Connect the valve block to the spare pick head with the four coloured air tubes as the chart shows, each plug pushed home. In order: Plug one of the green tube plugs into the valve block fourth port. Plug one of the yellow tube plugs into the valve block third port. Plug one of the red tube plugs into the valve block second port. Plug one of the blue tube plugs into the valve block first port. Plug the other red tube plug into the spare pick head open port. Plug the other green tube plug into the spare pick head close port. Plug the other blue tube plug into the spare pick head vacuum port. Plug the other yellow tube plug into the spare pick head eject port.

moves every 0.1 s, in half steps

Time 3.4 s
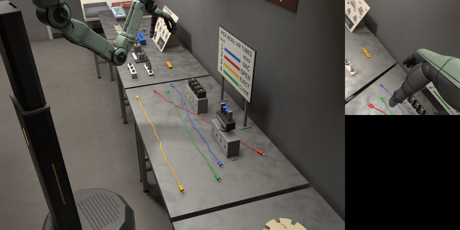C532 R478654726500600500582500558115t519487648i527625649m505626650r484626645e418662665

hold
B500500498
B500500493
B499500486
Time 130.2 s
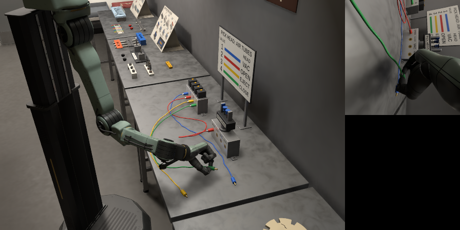C532 R532733515569570483531493595003t522540629i525569631m508554576r486551567e424696553

R483498544507464502500
R486496546506462500500
R488496551508462500500
R488496560509464502500
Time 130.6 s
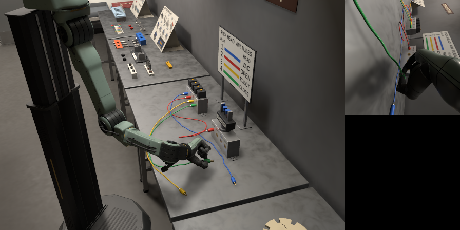C532 R529732527571570506504488599003t522540629i525569631m508554576r486551567e427694550

R490496576509466502500
R495496591509470504500
R499496600509476504500
R504496601511482503500
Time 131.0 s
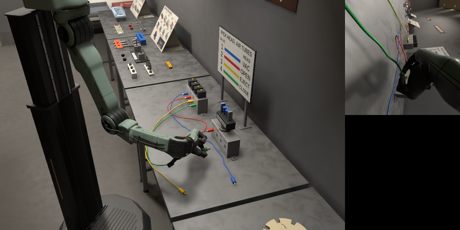C532 R528731546567570525482482597003t522540629i525569631m508554576r486551567e430694553

R507496600511486503500
R514498592509488502500
R523506573507492502500
R531510551506496500500
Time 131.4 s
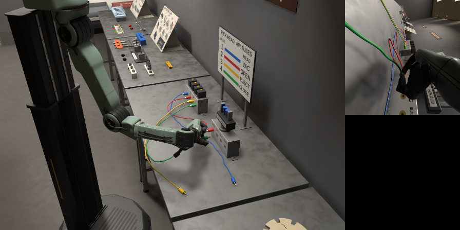C532 R531731567563569535474476594003t522540629i525569631m508554576r486551567e431695559

R532510531
R527510513
R515504502500500500500
R504500499t501507497i501493496
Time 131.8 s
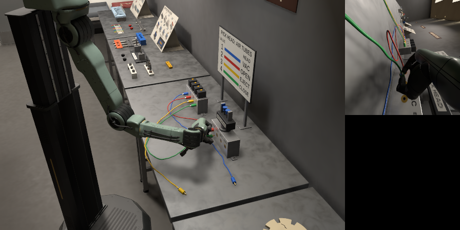C532 R536733571563568537473474593003t522540629i525569631m508554576r486551567e435693559

Rt501506498
Rt501503499i500496498
hold
Rr500500501
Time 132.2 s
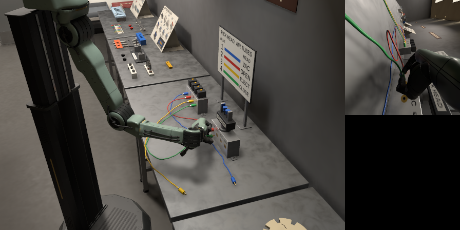C532 R536733571563568537473474593003t523539629i524569631m508554576r486551567e435693559

Rm500500501
hold
hold
R504500501
R507500502
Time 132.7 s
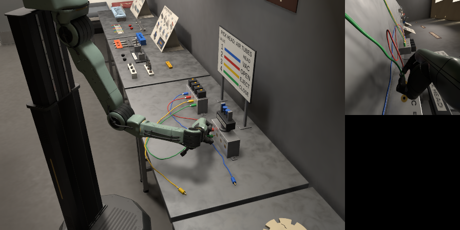C532 R537733571563568537473474593003t523539629i524569631m508554577r486551568e435693559

R509500502
R509500502
R507498502
R507500502
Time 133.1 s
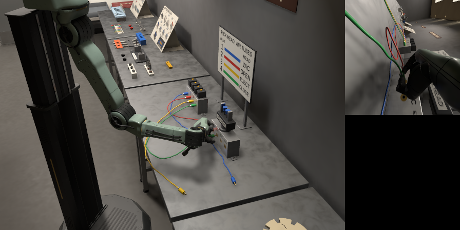C532 R539733572563568537473474593003t523539629i524569631m508554577r486551568e437693558

R506500500
R504500501
R504500501
R504500501
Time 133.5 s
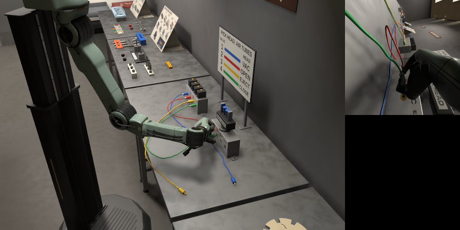C532 R540733572563568537473474593003t523539629i524570631m508554577r486551568e438692558

hold
Rt500504498
Rt500505498i501495498
Rt500506497i501494497m500500499
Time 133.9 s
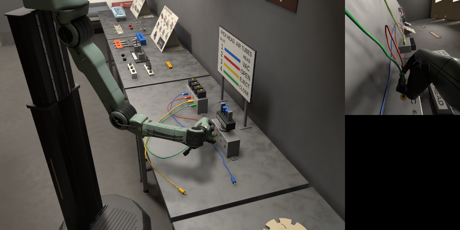C532 R540733572563568537473474593003t522540629i524570631m508554577r486551568e438692558

R502500501t501509496i502492495
R507500502t502514493i503486492m500499501
R509500502t503519490i504482489m500499501
R511498503
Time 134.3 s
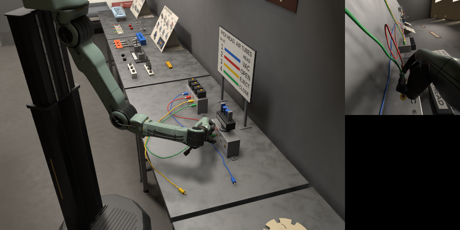C532 R540733572563568537473474593002t523540628i524569630m508553577r486551568e439692558

R511498503i503481489m500501499
R511500503t502520490r500500499
R509500502
R511500503
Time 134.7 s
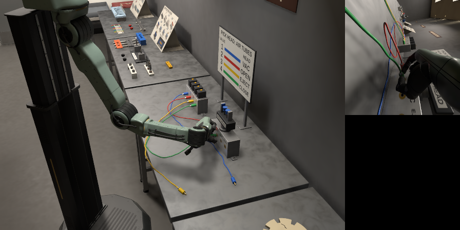C532 R541732572563568537473474593002t524540628i526569631m508554576r486551567e440691558

R512502505
R514502506
R516502506
R518502505
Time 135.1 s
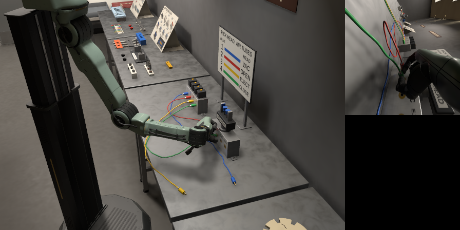C532 R542732573563568537473474593002t524540628i526569631m508554576r486551567e440691558

R518502505
R516502506
hold
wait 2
R504502501t500510496i500490495
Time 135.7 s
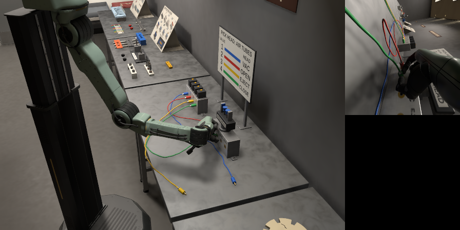C532 R544732573563568537473474593002t524540628i526569631m508554576r486551567e441690558

R498500499t500501500i500499500
Rt500499500i501500500
Ri501501500
Rt500498500i500502500
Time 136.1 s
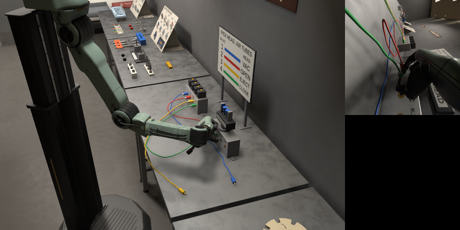C532 R543732573563568537473475593004t524539629i527570631m508554576r486551567e441691558

R498500501
R494490500t501495500i500506500m500500501r500500501
R488476495t499492501i498510499m500499506r500498506
R478456490500504500500m500498509r500497508
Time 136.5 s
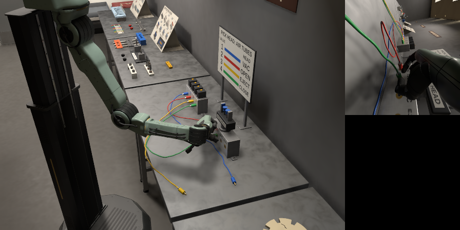C532 R542730572563569537473475593012t524534629i526576631m508554578r486551569e440691558

R472444483499512502500t499498500i498504500m500498509r500497508
R476456474499522502500t499501499i498501500m500500506r500499506
R486476466498532501500m500500504r500500504
R495488460497536503500
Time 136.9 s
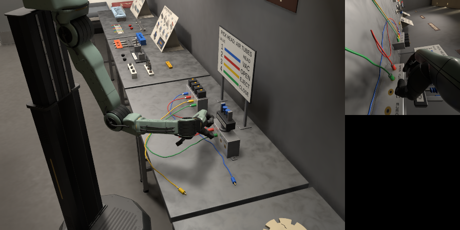C532 R537720566567570525489476596015t522532629i523580630m508552588r486548578e430696560

R500494456495536504500
R503496453494536502500r500500501
R505496451496538501500
R506496448497538503500
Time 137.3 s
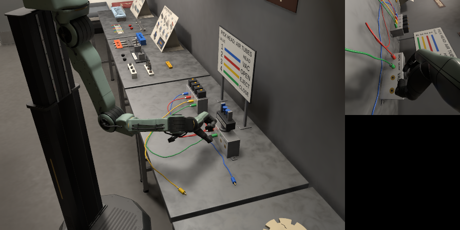C532 R538719555569572503517479596015t522532628i523580630m508552589r486548580e423698563

R508498446495536504500
R509498445495536504500
R509498445495538504500
R511500445494538502500
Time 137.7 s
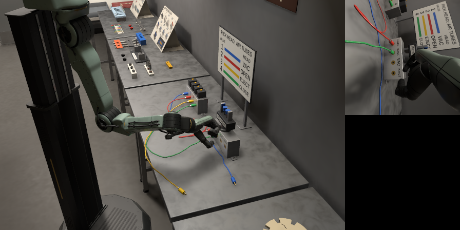C532 R540719542565574482544483588015t522532628i523580630m508552589r486548580e420699564

R513502444494538502500
R514504448495536504500
R517504449493536504500
R522506452492538502500
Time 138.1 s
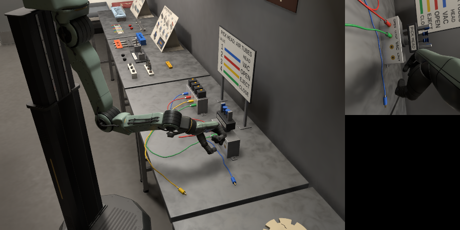C532 R543719528555575462568487573015t522532628i523580630m508552589r486548580e420699564

R525510456492538502500
R525514457493536504500
R526516461493536504500
R529518463492538502500
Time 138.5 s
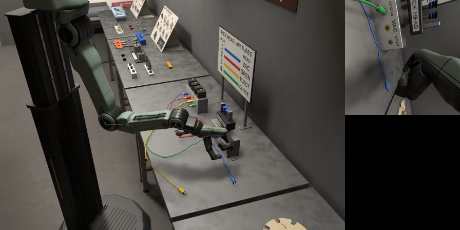C532 R548722518539574445586492551015t522532628i523580630m508552589r486548580e424698565

R528520467492538502500
R527520470493536504500
R525524472493534504500
R520536476494530502500
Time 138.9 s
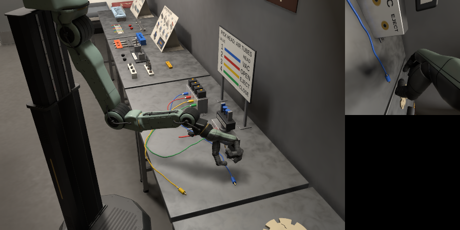C532 R553727510520572433597497525015t522532628i523580630m508552589r486548580e432695565

R515546479494524502500
R508542485496512501500
R504530493
R501516498
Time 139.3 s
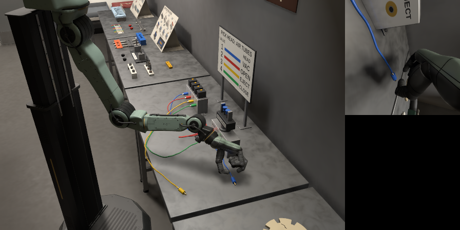C532 R555735506512570430599497514015t522532628i523580630m508552589r486548580e436694564

R500506500500500500500
hold
hold
R499508498
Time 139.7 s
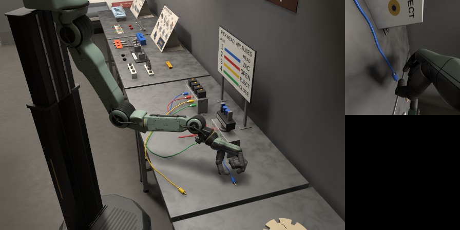C532 R555736506512570430599497514015t522532628i523580630m508552589r486548580e436694564

R501516496
R502526491
R502534491
R501530496
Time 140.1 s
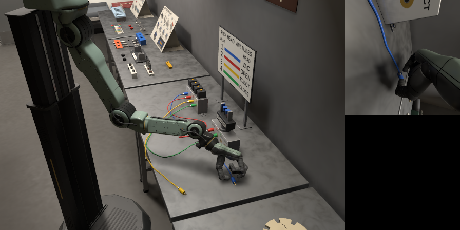C532 R555742504512570430599498514015t522532628i523580630m508552589r486548580e437693564

R499520498
hold
R498504501
hold
Rt501499501
Rt501501501i500499501
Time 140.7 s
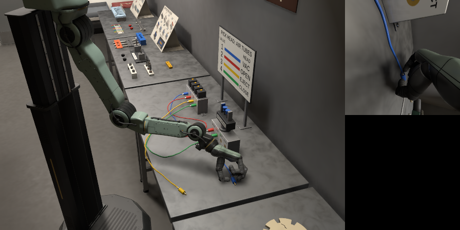C532 R555744504512570430599497515014t521533628i523580630m508552589r486548580e437693563

Rt501504501i501496501
Ri501495500
Rt501504500i501494500
Ri500495500
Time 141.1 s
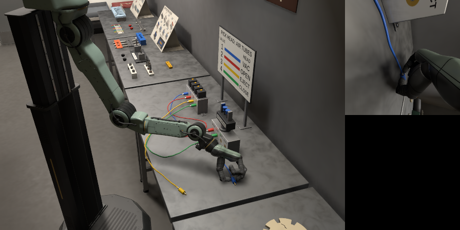C532 R555744504512570430599497515008t522537629i524575631m508552589r486548580e437693563

Ri500495500
Rt500502500i500495500
Rt500502500i501495500
Rt500503500i501495500
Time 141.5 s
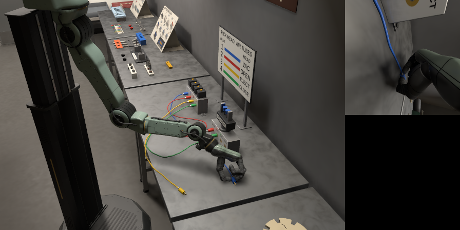C532 R555743504513570430599497515003t522539629i524571631m508552589r486548580e437693563

Rt500499499i500498499
Rt501503498i501496498m500500498r500500498
Rt501506497i501493496m500500496r500500496
R498504499t501508497i502492496
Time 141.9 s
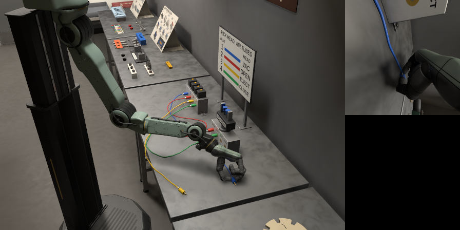C532 R555744504512570430599497515002t522539628i524570630m508552586r486548577e437693563

R498492501t501508497i502492496m500500496r500500496
R498480501m500500496r500500497
R500470500t501507497i501493497m500500496r500500497
R500472500t500504499i500495499m500500496r500501497
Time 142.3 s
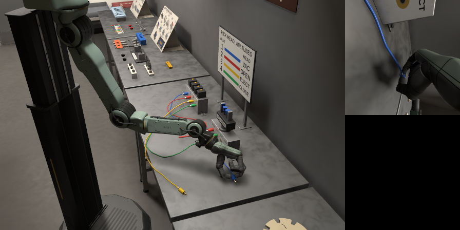C532 R555739504512570430599497515002t523540628i525570630m508552581r486548573e437694564

R500482500t500503499i500496499m500500496r500501497
Rr500501497
Rm500501498
Rr500501498
hold
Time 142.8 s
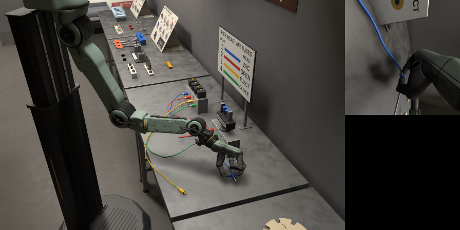C532 R555738504512570430599497514003t522539628i525569631m508553577r486550569e437694564

R498500501500496500500
R492500502500492500500
R484500502500484500500
R481498505500476500500
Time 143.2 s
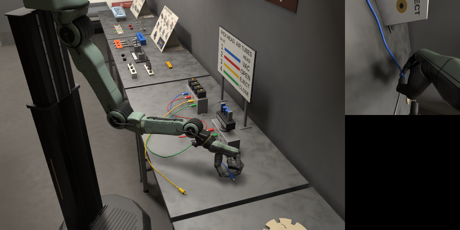C532 R553738505519570431597498524003t522539628i525569631m508553577r486550569e434695564

R477496507500470500500i501496498r500501500
R473498506500466500500t501505498i501495497m500501499r500501499
R471500506500464500500t501506498i501494497
R471498508502462499500i501493496
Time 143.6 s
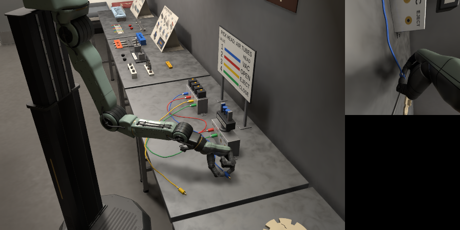C532 R548737507536570438588498548003t522539628i525569631m508554576r486551568e426697563

R471498508502462499500t501507497
R473498506500464500500t501508496i501492495
R473500508501464502500
R476498509502464499500t501509497i502491496
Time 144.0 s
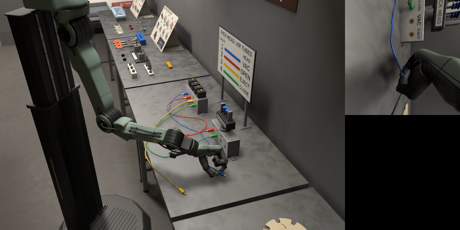C532 R542736510552570451571498571003t522539628i524569631m508554576r486551568e422698561

R474498511502464499500
R473498514502462501500
R476498519504462501500
R477498523504464501500
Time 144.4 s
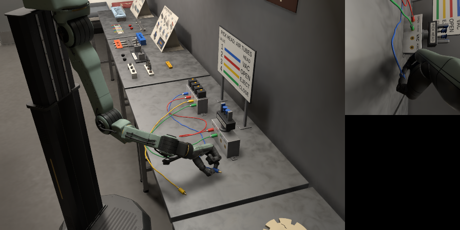C532 R537736514564570468548496588003t523540629i525569631m508554576r486551568e422698558

R479498527504464501500
R478498531506464500500
R478498533507464502500
R479498535507462502500
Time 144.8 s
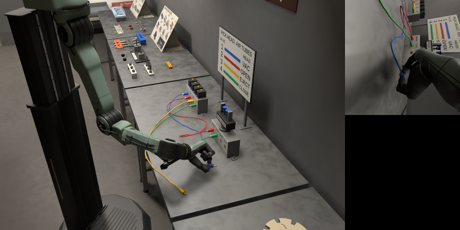C532 R532735522570570489522493597003t522540629i525569631m508554576r486551568e423696554

R481498535506462500500
R481498537506464500500
R482496540507464502500
R486496548509464504500
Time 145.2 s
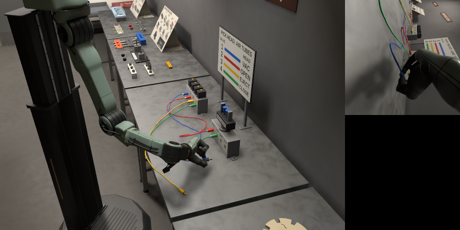C532 R528734532571570512495488599003t522540629i525569631m508554576r486551568e427694551

R495492564511466503500
R506488579513468502500
R520488586514476504500t502508497i501492496m500500499
R530488583512486505500i501491495
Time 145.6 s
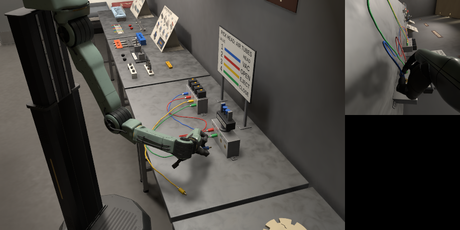C532 R531732550565569532475479595003t523540629i525569631m508554576r486551568e433692551

R536496569511492503500t501508497i501492496
R541504549507496502500t501509496i501491495
R537508527504498501500
R528510511
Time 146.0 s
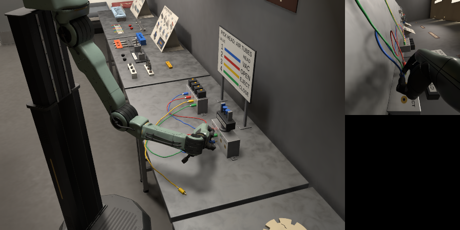C532 R539733559563568537473474593003t523540629i524569631m508554575r486551568e440690552

hold
R502500501t501508497i501492496
Rt501507497i501493496
R500500500t501504498i501495497
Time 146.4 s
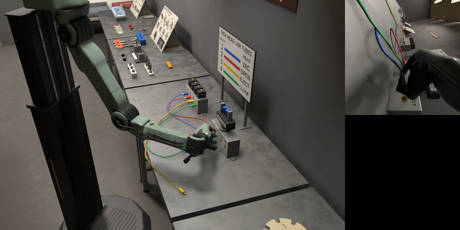C532 R540733560563568537473474593003t523539629i524569631m508554575r486551568e441689552

Rm500500501
hold
Ri501496498
hold
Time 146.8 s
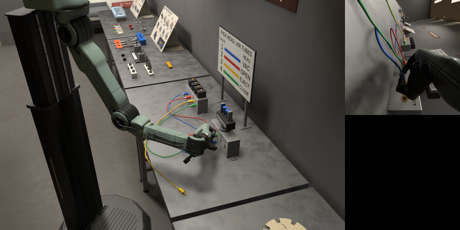C532 R540733560563568537473474593003t523539629i524569631m508554576r486551568e441689552

hold
hold
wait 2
R504498501
R507498502
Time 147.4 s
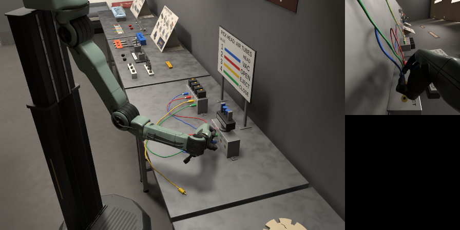C532 R540733560563568537473474593003t523539629i525569631m508554576r486551568e442689552

R509498502
R509498502
R507498502
R505500503
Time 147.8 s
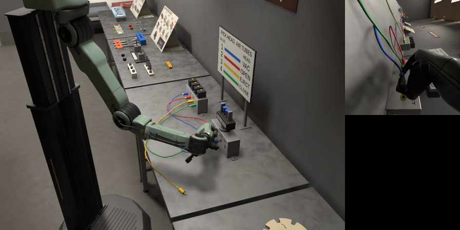C532 R542733560563568537473474593003t523539629i525569631m508554576r486551568e443688551

R505500503
R504500501
R504500501
R504500501
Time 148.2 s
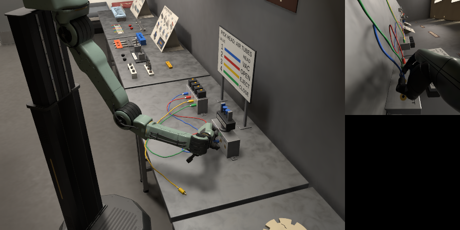C532 R543733561563568537473474593003t523539629i525569631m508554576r486551568e444688551

hold
R502500501
Rr500500501
Rt500506498i500495497
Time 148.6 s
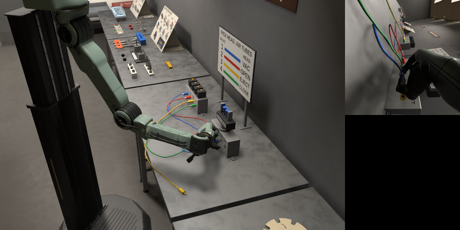C532 R543733561563568537473474593003t523539629i525569631m508554576r486551568e444687551

Rt500508497i501493496
R507500502t501513495i502488494m500499501
R509500504t502518491i504483490
R511500503t502520490i504481489
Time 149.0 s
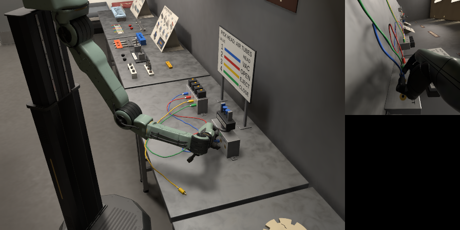C532 R543733561563568537473474593003t523539629i524569631m508554577r486551568e445687551

R511500503m500500499r500500499
R511500503
R511500503m500501499
R513500502
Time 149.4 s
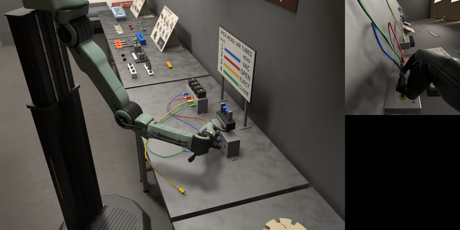C532 R544732561563568538473474593003t523539629i524569631m508554576r486551568e446687551

R516500504
R518500505
R518500505
R518502505
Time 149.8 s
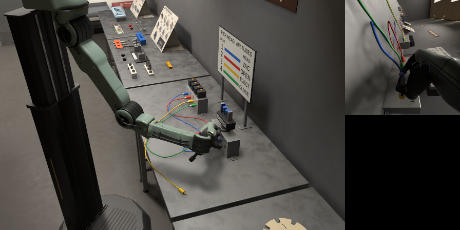C532 R546732561563568537473474593003t524539629i525569631m508554576r486551568e447686551

R516502504
R516500504
hold
hold
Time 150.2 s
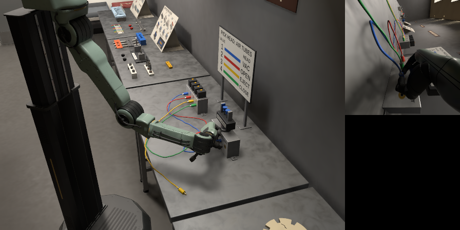C532 R546732562563568538473474593003t525539629i525569631m508554576r486551568e447686551

R507500502t500511495i502490495
R498500499t499500500i500499500
R496500499t500499500i500501500
hold
